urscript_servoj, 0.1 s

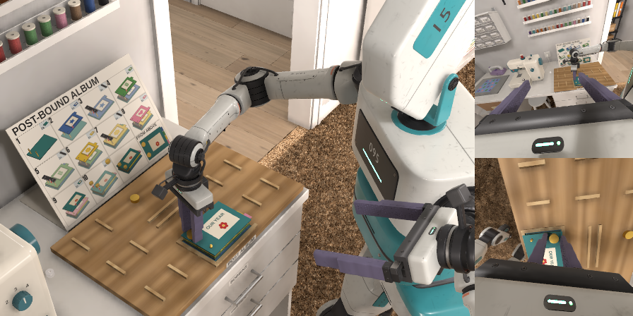R joints 66 38 -71 92 -109 94 25, 491 -199 66, 0 -1 -100, 43 -90 1, 34. L joints 26 64 51 140 -60 90 15, 296 230 481, 66 -66 -37, -72 -69 -6, 128. Torso joints 363. Base. Camera 609 899 1279, -15 -73 -66, -98 21 -1
servoj([1.1550, 0.6640, -1.2446, 1.6130, -1.8964, 1.6465, 0.4368]) # right
rq_move(188) # right
servoj([0.4572, 1.1167, 0.8846, 2.4518, -1.0484, 1.5684, 0.2697]) # left
rq_move(0) # left
set_torso([0.363])
set_base([0.000, 0.000, 0.0000])

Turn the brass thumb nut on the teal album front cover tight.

servoj([1.1835, 0.6713, -1.2836, 1.6076, -1.8692, 1.6216, -0.0323]) # right
set_base([0.000, 0.000, 0.0002])
